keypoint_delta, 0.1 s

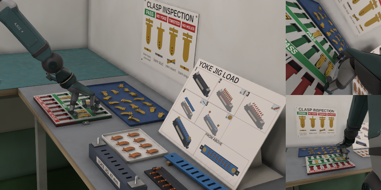R -182 650 1479, 8 98 -16, 89 0 46, 36, tips 16 13 111, 15 83 114, 6 44 65. Base. Camera 672, 2 35 94, 100 -6 0

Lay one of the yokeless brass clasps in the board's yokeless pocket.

R529480505473500497512502510t500485514i500512511m500500506
